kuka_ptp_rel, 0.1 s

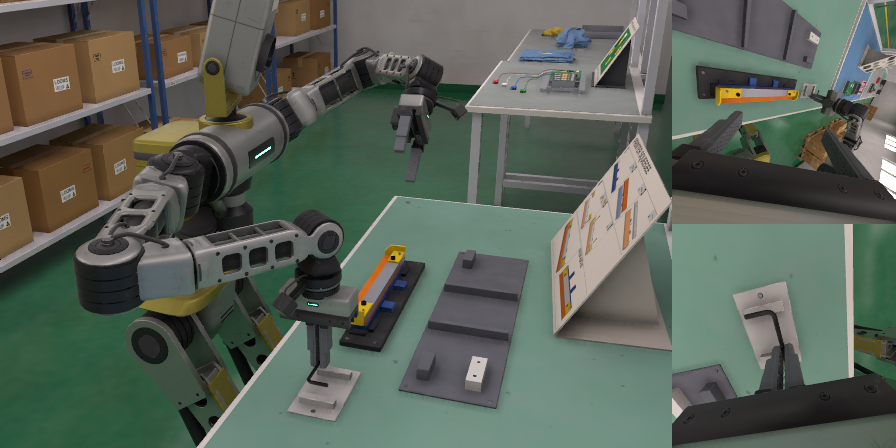R joints 75 78 -78 128 -94 90 140, 330 -304 47, 0 0 -100, -100 2 0, 5. L joints 123 63 -105 117 -41 61 45, 365 113 244, -1 -71 -71, -3 -71 71, 110. Torso joints 372. Base. Camera 652 -1183 650, -29 88 -38, 95 31 -1

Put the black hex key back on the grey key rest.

R: PTP_REL {A1 -0.47, A2 -0.03, A3 -0.29, A4 -0.04, A5 -0.53, A6 -0.54, A7 -0.23}
R: GRIP(0.0)
